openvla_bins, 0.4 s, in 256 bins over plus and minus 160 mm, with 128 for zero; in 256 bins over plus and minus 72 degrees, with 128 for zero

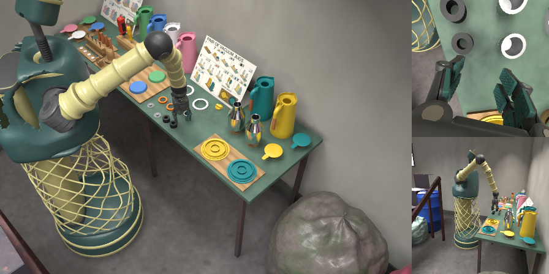R -131 -109 2206, 3 66 75, 95 -24 17, 62. Base. Camera 1665, -1 -66 -75

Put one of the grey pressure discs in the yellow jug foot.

72 88 163 129 122 121 142 128 128 128
